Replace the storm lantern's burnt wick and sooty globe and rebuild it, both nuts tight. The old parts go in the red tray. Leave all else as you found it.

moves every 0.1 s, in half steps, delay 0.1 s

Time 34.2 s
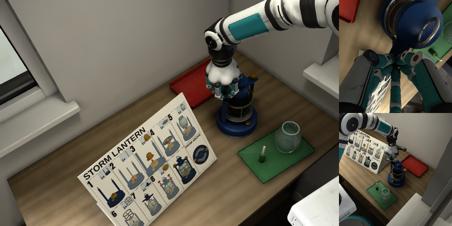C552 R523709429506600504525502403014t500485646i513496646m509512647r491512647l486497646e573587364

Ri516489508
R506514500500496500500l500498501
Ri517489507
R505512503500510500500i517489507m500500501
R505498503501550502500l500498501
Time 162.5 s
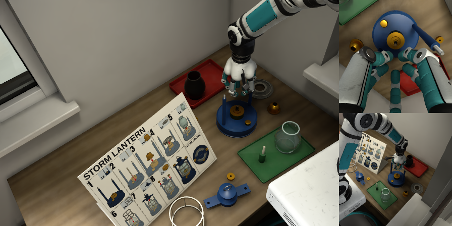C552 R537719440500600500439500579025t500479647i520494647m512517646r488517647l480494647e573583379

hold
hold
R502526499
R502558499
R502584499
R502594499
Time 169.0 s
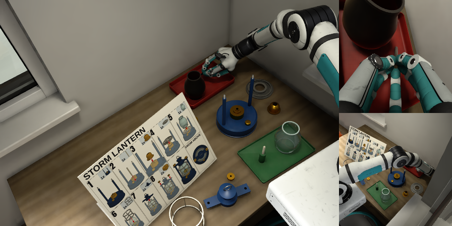C552 R511751496420560501519524595005t500489647i511496648m507509648r494508648l491497648e579644422

Rt500499499i501500499r499501499l499500499
Rt500499500i501499500m501501500r499501500
Rt500495499i505498499m503504499r496504499l495498499
Rt500493500i507498499m504505499r495506499l491497499
Rt500491500i508497499m505507499r494508499l490497499
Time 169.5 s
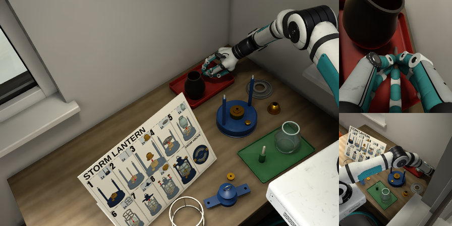C552 R511751496420560501519524595010t500487647i513496648m508511648r493510648l489497648e579644422

Rt500494500i505498500m503505500r496506500l493498500
Rm502503500r498503500
Rl499499500
R506494498
R514486498
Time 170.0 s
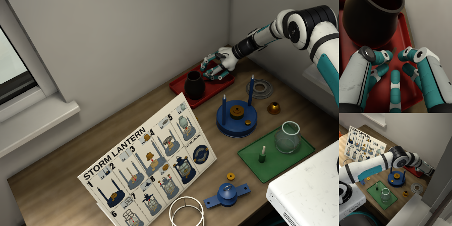C552 R511751496420560501519524595026t500479647i520493647m512517647r488517647l480494647e579644422

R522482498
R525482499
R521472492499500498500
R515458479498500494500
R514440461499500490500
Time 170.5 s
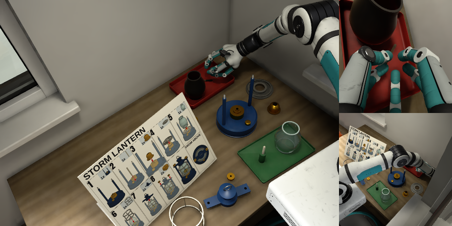C552 R516746496420560501520524595026t500479647i520493647m512517647r488517647l480493647e581639422

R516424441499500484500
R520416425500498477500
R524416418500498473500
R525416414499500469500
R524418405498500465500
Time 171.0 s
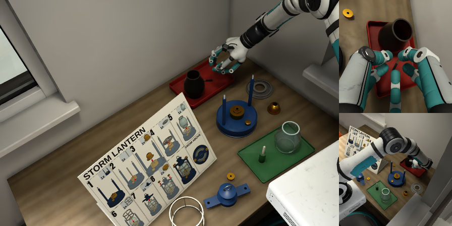C552 R521727480432573501524521595026t500479647i520493647m512517647r488517647l480493647e581609409

R527420400498498463500
R530424395499498461500
R531428393499498461500
R530434389499500461500
R531440387497500461500
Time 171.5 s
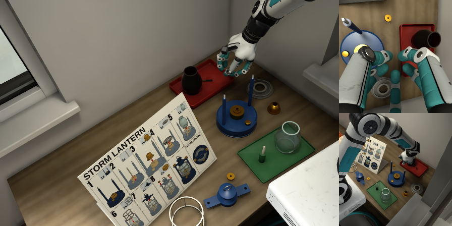C552 R529707453459591501529512595026t500479647i520493647m512517647r488517647l480493647e582582381

R533446384498500463500
R535454384498500465500
R535464384499500469500
R535474390498500473500
R528486411497500482500
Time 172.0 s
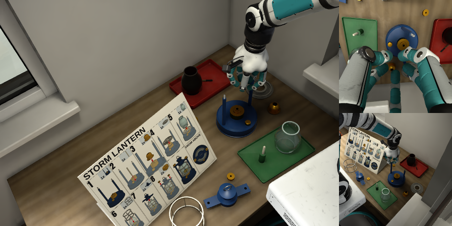C552 R538695425487599501532503595026t500479647i520493647m512517647r488517647l480493647e588570352

R519494438497500488500
R512498469
hold
hold
hold
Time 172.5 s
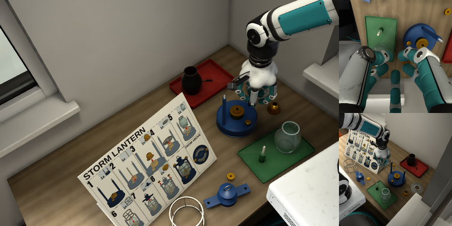C552 R543692407499600500532500595026t500479647i520493647m512517647r488517647l480493647e593568343

hold
hold
R502500501
hold
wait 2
B495499500
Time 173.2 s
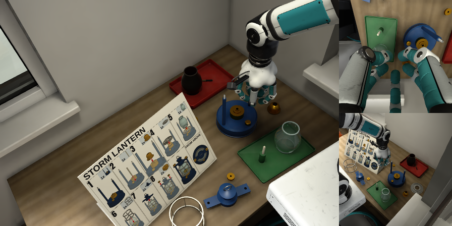C552 R543692407500600500532500595026t500479647i520493647m512517647r488517647l480493647e593568343

B482497500
B467495501
B461495501
B465495500
R499500504 B480497500
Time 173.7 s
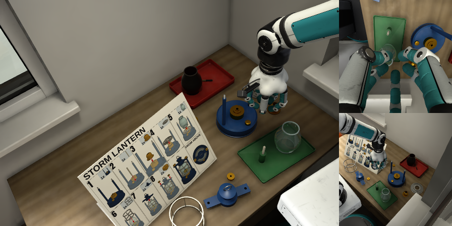C552 R551692397499600500532500595026t500479647i520493647m512517647r488517647l480493647e601568333

hold
hold
hold
hold
hold
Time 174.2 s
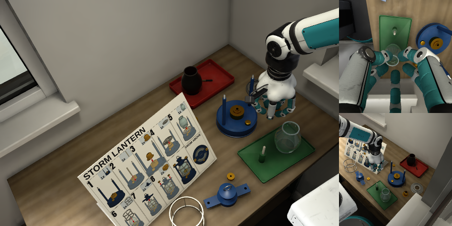C552 R553693395500600500532501595026t500479647i520493647m512517647r488517647l480493647e603568330

hold
hold
hold
R502530499500490500500
R502564499500478500500
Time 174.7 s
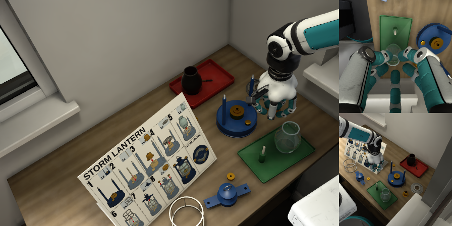C552 R553692394500600500532500595026t500479647i520493647m512517647r488517647l480493647e603568330

R502598501500458500500
R502620501500442500500
R502630499500436500500
R502626499502438501500
R502602499502454501500
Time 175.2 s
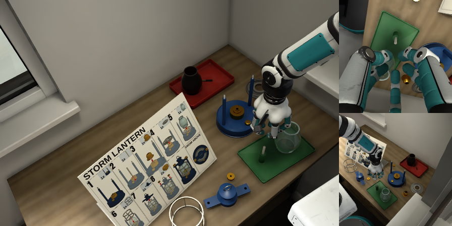C552 R553720394501600499491501600026t500479647i520493647m512517647r488517647l480493647e589574348

R504570499501472502500
R504536499501486502500
hold
hold
hold
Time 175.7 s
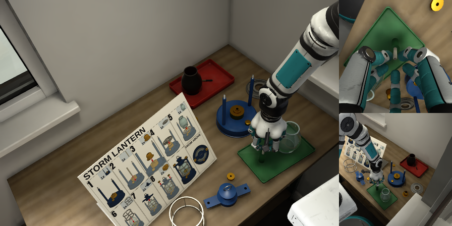C552 R553737394500600500466500594026t500479647i520493647m512517647r488517647l480493647e580581360

R502512499
R502528499
R504530499
R502522499
R502512499
